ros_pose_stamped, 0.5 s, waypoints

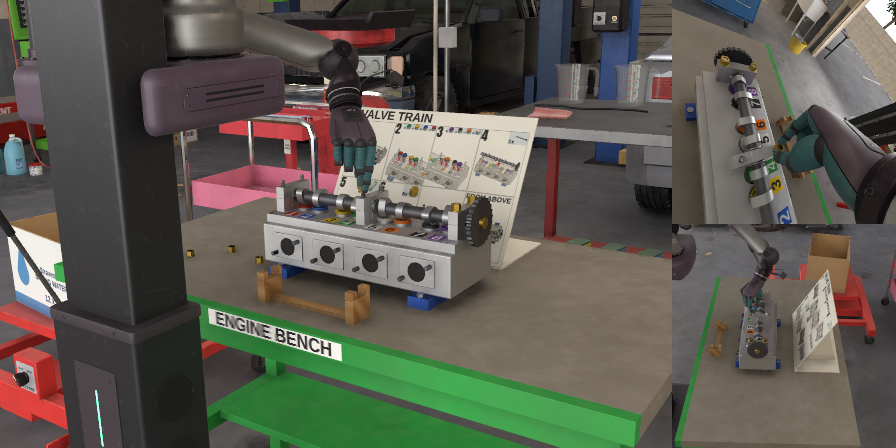R 407 -39 184, 0 0 -100, -67 -74 0, 2, tips 15 34 125, 16 58 126, 7 45 62, -10 42 56, -22 42 51. Base. Camera -735 -825 499, 77 57 -27, 59 -81 -3
pose: {position: {x: 0.4066, y: -0.0386, z: 0.1835}, orientation: {x: 0.933, y: -0.359, z: -0.001, w: 0.002}}
gripper: {position: 0.0022}
thumb: {thumb_x: 0.0150, thumb_y: 0.0343, thumb_z: 0.1246}
index: {index_x: 0.0157, index_y: 0.0580, index_z: 0.1261}
middle: {middle_x: 0.0067, middle_y: 0.0448, middle_z: 0.0624}
ring: {ring_x: -0.0104, ring_y: 0.0423, ring_z: 0.0561}
little: {little_x: -0.0219, little_y: 0.0420, little_z: 0.0508}
base: {forward: 0.0000, left: 0.0000, turn_left: 0.000}

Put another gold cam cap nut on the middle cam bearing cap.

pose: {position: {x: 0.4066, y: -0.0382, z: 0.1772}, orientation: {x: 0.917, y: -0.399, z: -0.001, w: 0.003}}
gripper: {position: 0.0000}
thumb: {thumb_x: 0.0164, thumb_y: 0.0467, thumb_z: 0.1208}
index: {index_x: 0.0178, index_y: 0.0449, index_z: 0.1218}
middle: {middle_x: 0.0067, middle_y: 0.0448, middle_z: 0.0622}
ring: {ring_x: -0.0104, ring_y: 0.0433, ring_z: 0.0561}
little: {little_x: -0.0215, little_y: 0.0420, little_z: 0.0507}
base: {forward: 0.0002, left: -0.0006, turn_left: 0.000}
